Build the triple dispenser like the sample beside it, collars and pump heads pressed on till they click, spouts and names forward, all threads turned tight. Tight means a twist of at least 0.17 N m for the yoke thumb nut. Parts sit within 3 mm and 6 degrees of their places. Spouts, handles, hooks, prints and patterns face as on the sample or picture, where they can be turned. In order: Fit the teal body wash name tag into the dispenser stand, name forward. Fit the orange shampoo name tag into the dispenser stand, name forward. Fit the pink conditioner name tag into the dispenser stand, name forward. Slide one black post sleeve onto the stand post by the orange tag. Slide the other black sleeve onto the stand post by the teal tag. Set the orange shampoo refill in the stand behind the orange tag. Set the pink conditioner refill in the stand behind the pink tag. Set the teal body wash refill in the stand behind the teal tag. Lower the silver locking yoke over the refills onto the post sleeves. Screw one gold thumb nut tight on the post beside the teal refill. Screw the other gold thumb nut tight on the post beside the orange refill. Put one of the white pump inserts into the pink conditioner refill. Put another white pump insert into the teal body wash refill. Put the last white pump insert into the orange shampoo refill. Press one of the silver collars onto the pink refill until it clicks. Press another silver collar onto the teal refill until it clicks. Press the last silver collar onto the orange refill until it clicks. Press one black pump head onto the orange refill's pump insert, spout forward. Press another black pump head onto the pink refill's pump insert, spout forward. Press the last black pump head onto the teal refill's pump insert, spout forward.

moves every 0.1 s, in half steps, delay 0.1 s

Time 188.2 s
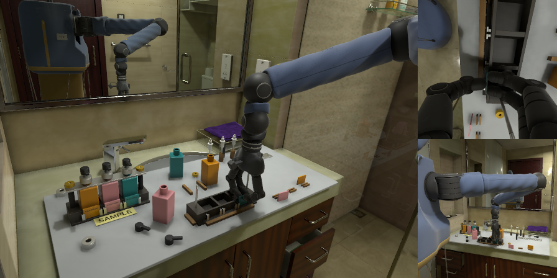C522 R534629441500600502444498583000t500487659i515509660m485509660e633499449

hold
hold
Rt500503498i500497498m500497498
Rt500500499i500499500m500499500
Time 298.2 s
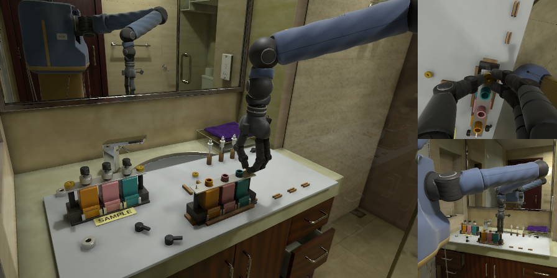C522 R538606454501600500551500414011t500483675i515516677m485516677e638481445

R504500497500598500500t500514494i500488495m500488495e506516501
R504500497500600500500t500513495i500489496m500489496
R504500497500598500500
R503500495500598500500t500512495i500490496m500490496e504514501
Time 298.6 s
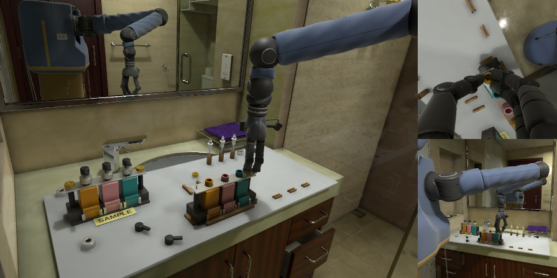C522 R539606454501600501483501401011t500482675i515516677m485516677e640484445

R501500496500600500500
R501500496500600500500i500491497
R503500495500598500500t500512496m500491497e506516501
R503500495500598500500
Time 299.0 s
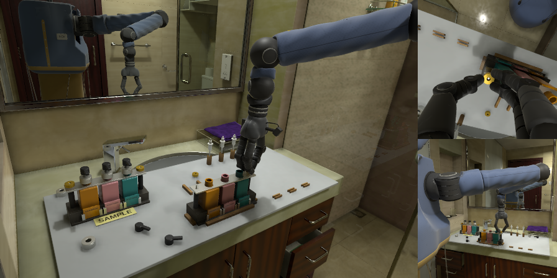C522 R539606454501600501423501436012t500482675i515516677m485516677e641486446

R501500496500600500500t500512495e504512501
R501500494500600500500
R501500494500598500500t500510496i500492497m500491497e504514501
R501502494500598500500m500492497
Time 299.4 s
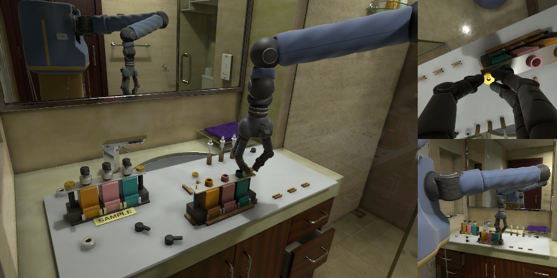C522 R540606453501600501400501502011t500482675i515516677m485517678e641488446

R499502496500598500500i500493498e504512501
R499502496500600500500t500509497
R499500494500598500500e504510501
R499500494500598500500
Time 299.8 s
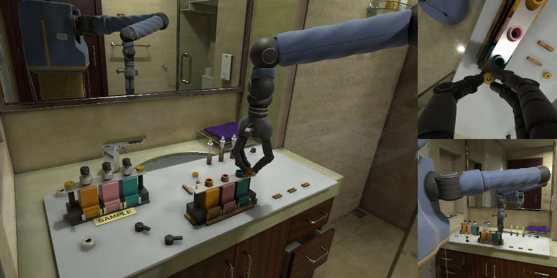C522 R539606453501600501425500566012t500482676i515516677m485516678e642490446

R499502496500588500500
R499502496500572500500e500506500
R499500496500542500500t500509497i500493498m500493498
R501500496500516500500t500508497
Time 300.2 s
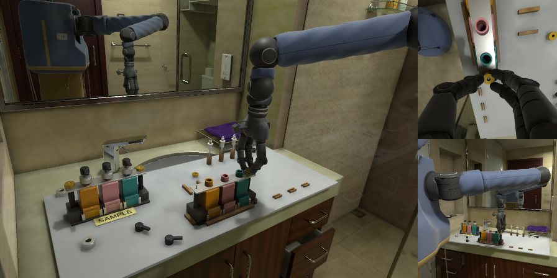C522 R539606453501600500466500594012t500482676i515516678m485517678e641490446

R502500498500504500500
Ri500494498m500493497
Rt500506498i500495498m500495498
Rt500502499i500498499m500498499
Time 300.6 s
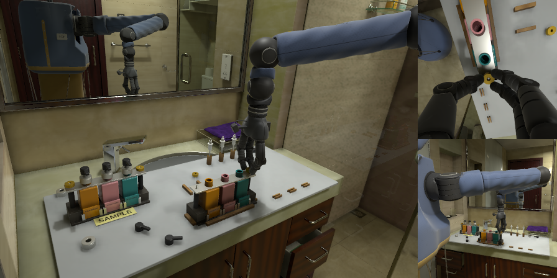C522 R539606453501600500468500595012t500482676i515517678m485517678e642491446

R501496496500496500500t500499500i500501500m500501500
R502492498500472500500t500498500i500502500m500502500
R502488498500446500500t500497500i500503500m500503500e495470497
R502484498502424500500t500497500i500503500m500503500e497464496
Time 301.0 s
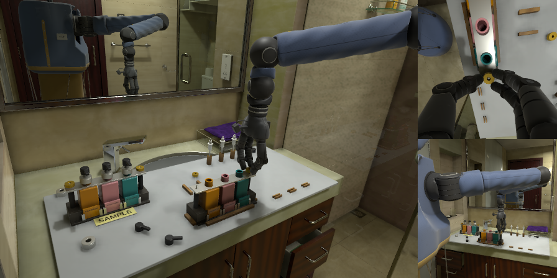C522 R539605453501600500450500587017t500479676i515519678m485519678e641488446

R500480498502410500500m500503500e497472496
R502488498500402500500i500502500m500503500e502492498
R502494500500402500500t500499500i500502500e500494498
R500496500500402500500t500498500
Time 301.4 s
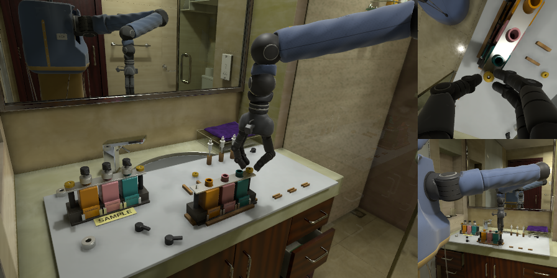C522 R540603453501600501407500536022t500477676i515522678m485522678e641484445

R498496498500404500500
R500498498500404498500e496492501
R500498500500402498500
R498496500500404500500e496490499
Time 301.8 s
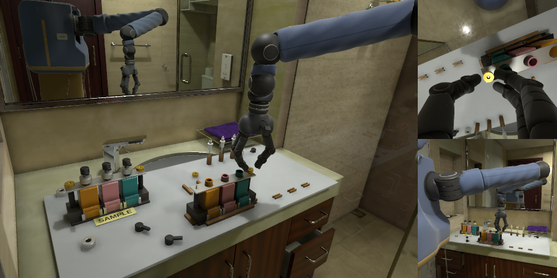C522 R540603453501600500406501467025t500476676i515523678m485523678e640482445

R498496498500402500500
R500496498500404500500
R500496498500406500500
R498496498500406500500
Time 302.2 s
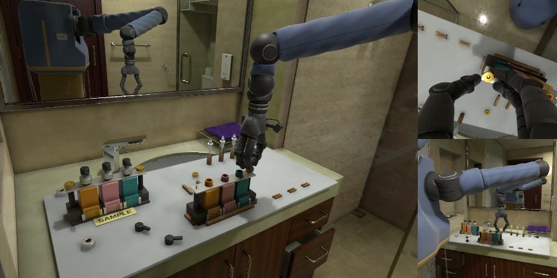C522 R539603454501600500449501414025t500476676i515523678m485523678e640480445

R498496498500404500500
R495498497500402500500
R497498496502404500500e494488499
R497498496502402500500
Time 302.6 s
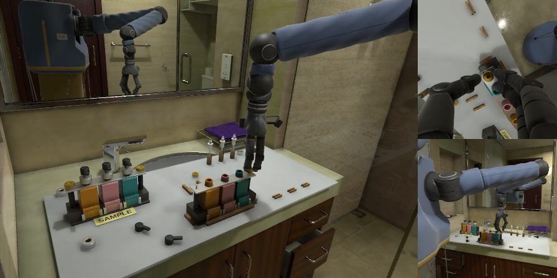C522 R539603454501600500517500401025t500476676i515523678m485523678e638479445

R497496496500402500500
R499496496500404500500e496490499
R499496496500404500500
R497496495500402500500
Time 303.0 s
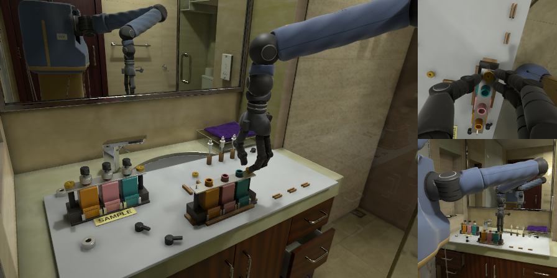C522 R538603454501600501577500436025t500476676i515523678m485523678e637476444

R499498494500404500500
R499498496500414500500
R501496496500428500500
R501496496500456500500
